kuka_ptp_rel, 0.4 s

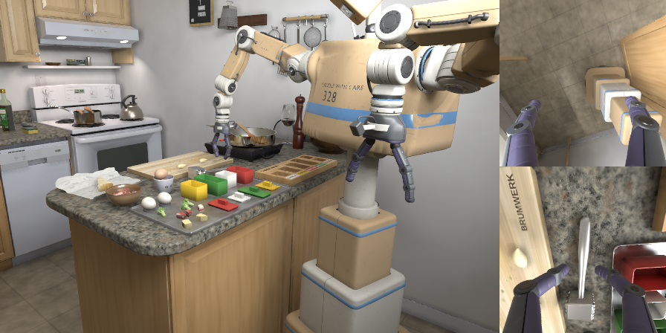R joints -18 117 -53 99 -13 16 1, 159 -638 992, 4 1 -100, -20 98 0, 39, tips 0 -30 146, 0 26 146. L joints 114 48 -102 133 -84 16 -95, 295 284 1139, 0 0 -100, 0 -100 0, 126, tips 0 75 146, 0 -74 147. Torso joints 658. Base. Camera 912 747 1376, -53 -81 -27, -84 54 1

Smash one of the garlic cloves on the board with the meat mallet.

R: PTP_REL {A1 8.82, A2 -7.22, A3 -19.34, A4 -3.45, A5 22.35, A6 -1.47, A7 -3.48}
R: GRIP(41.0)
L: PTP_REL {A1 -0.03, A2 0.00, A3 -0.03, A4 -0.14, A5 -0.01, A6 -0.02, A7 -0.14}
